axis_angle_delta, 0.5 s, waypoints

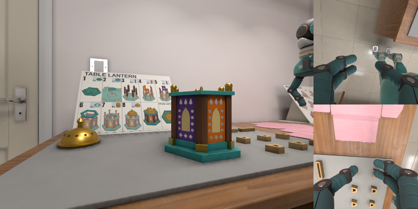R 378 -688 133, -1 0 -100, -100 1 1, 30, tips 0 -24 145, 12 23 146, -12 23 147. L 327 324 235, 0 0 -100, 0 -100 0, 35, tips 0 27 145, 12 -25 146, -12 -25 146. Base. Head -25 0. Camera 180 -37 124, 91 -42 0, -42 -91 0

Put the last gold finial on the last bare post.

right position: 0.0 0.0 0.0; gripper: 3.0; thumb: 0.0 0.0 0.0; index: 0.0 0.1 0.1; middle: 0.0 0.0 0.1
left position: 0.0 -0.1 0.0; gripper: 3.6; thumb: 0.0 0.1 0.0; index: 0.0 -0.1 0.0; middle: 0.0 -0.1 0.0
base: 2.9 5.3 -5.4
